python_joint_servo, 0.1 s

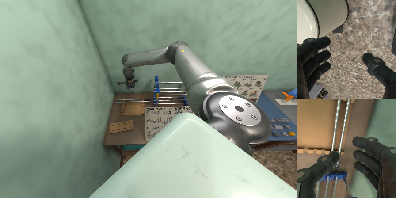R joints 88 41 -108 77 -62 -10 150, 656 -332 997, 25 -10 -96, 88 -39 27, 21, tips 0 -20 145, 23 18 146, 0 18 147, -23 19 147. L joints -7 12 -123 26 -12 -22 -107, -193 316 524, -32 25 -91, 50 -77 -39, 50, tips 0 34 145, 23 -33 147, 0 -33 147, -23 -33 147. Torso joints 895. Base. Head -41 52. Camera 110 -50 1615, 46 -41 -78, -66 -75 0
right.servo_j([1.538, 0.720, -1.889, 1.348, -1.089, -0.182, 2.612])
right.gripper.move(0.021)
right.move_thumb(0.000, -0.020, 0.145)
right.move_index(0.023, 0.018, 0.146)
right.move_middle(0.000, 0.018, 0.147)
right.move_ring(-0.023, 0.019, 0.147)
left.servo_j([-0.125, 0.213, -2.153, 0.460, -0.215, -0.377, -1.875])
left.gripper.move(0.050)
left.move_thumb(0.000, 0.034, 0.145)
left.move_index(0.023, -0.033, 0.147)
left.move_middle(0.000, -0.033, 0.147)
left.move_ring(-0.023, -0.033, 0.147)
torso.move(0.895)
base.move(0.000, 0.000, 0.000)
head.move(-0.722, 0.901)

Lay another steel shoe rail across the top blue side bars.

right.servo_j([1.433, 0.653, -1.913, 1.239, -1.002, -0.217, 2.710])
right.move_index(0.023, 0.018, 0.147)
right.move_ring(-0.023, 0.018, 0.146)
left.servo_j([-0.132, 0.200, -2.157, 0.432, -0.215, -0.363, -1.872])
left.move_thumb(0.000, 0.035, 0.145)
torso.move(0.896)
head.move(-0.721, 0.900)
